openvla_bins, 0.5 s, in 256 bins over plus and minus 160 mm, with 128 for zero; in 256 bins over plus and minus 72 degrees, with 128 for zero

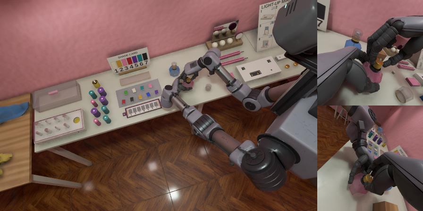R 188 -163 1242, -2 44 90, -99 9 -7, 25, tips 14 27 123, 22 67 125, 5 67 125, -11 40 63, -27 38 56. L 190 -143 1287, 87 -9 48, 33 84 -44, 61, tips 15 -8 124, 24 -85 126, 5 -84 125, -12 -43 55, -28 -40 51. Base. Camera 1148, -9 -43 -90

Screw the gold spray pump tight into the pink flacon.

128 128 129 121 95 58 68 129 130 129 128 126 128 128 127 128 128 128 130 128 128 130 128 128 128 128 128 128 122 128 128 128 129 128 128 128 128 128 128 128 128 128 128 128 128 128 128
